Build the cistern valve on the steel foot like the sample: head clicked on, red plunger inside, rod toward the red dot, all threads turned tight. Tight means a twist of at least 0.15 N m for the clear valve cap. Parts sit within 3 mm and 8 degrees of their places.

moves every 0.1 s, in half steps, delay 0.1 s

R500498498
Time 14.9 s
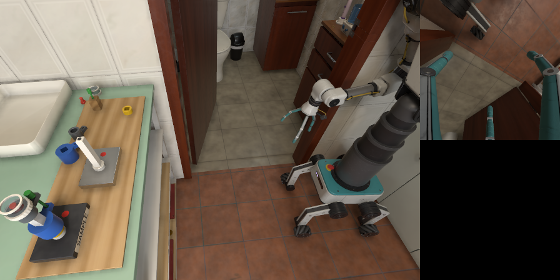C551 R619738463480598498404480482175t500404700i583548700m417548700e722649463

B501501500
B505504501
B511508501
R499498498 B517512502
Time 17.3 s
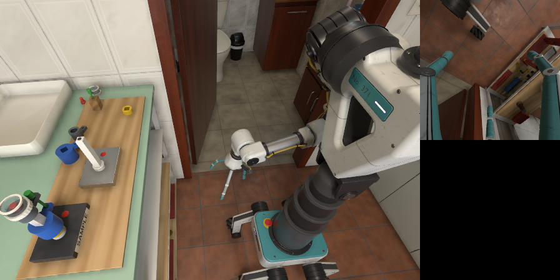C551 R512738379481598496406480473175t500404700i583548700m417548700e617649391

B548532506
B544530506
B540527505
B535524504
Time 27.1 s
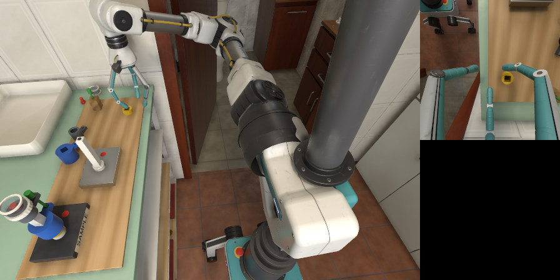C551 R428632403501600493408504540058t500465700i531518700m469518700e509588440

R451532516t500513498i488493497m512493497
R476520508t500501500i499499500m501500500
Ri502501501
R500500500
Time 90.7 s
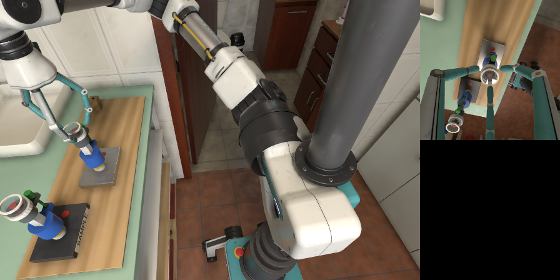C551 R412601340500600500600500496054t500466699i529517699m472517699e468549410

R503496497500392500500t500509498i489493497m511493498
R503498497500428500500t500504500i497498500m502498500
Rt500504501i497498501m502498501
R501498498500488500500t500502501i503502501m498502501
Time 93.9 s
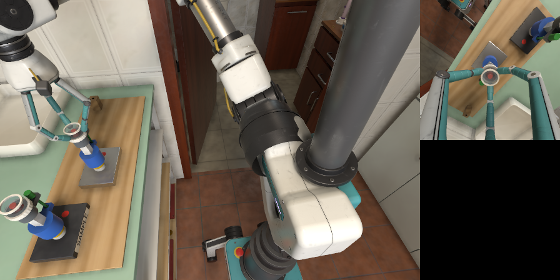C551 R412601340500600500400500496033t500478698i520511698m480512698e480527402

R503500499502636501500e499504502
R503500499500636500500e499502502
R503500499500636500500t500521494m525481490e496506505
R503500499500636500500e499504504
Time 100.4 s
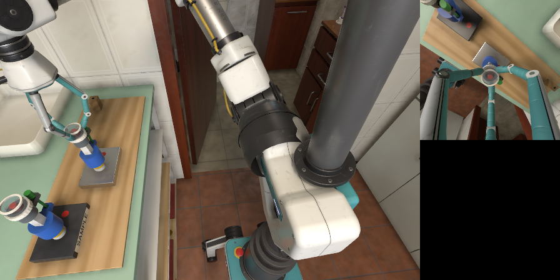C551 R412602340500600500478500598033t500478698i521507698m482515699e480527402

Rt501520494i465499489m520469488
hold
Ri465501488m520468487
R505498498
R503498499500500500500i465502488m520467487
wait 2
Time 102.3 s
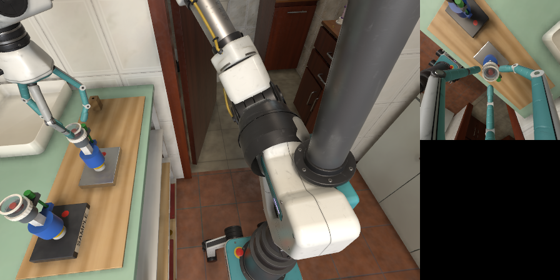C551 R414593340500600499465501594054t500466699i529517699m471517699e483525402

R556412481t500487501i511506501m488506500e527478495
R554438482t500493500i506504500
R544466486
R527486491
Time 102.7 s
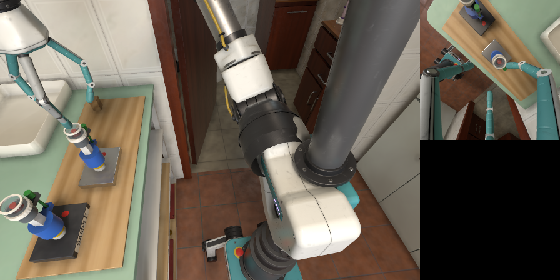C551 R421581338499600499465500594083t500452700i541524700m458524700e487522401

R513494494
hold
hold
hold
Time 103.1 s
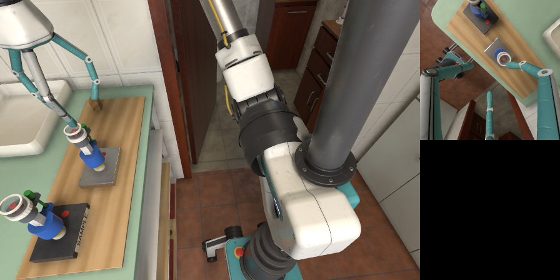C551 R425579337500600499465500594084t500451699i542524700m458524700e489521401

hold
hold
hold
hold
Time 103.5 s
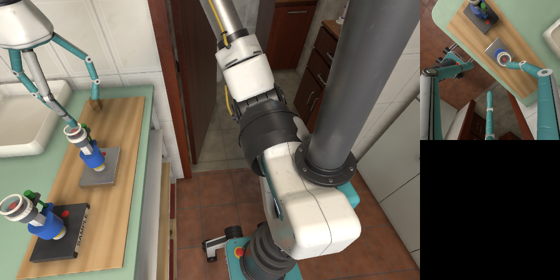C551 R425579337500600499465501594084t500451699i542524700m458524700e489521401

hold
hold
hold
hold
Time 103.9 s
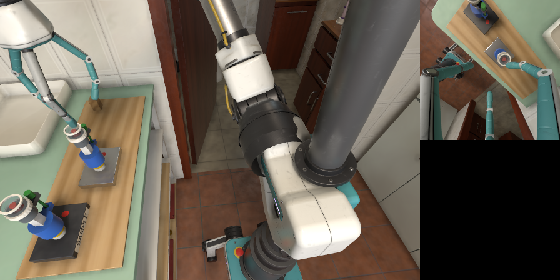C551 R425579337500600499465501594084t500451699i542524700m458524700e489521401

done
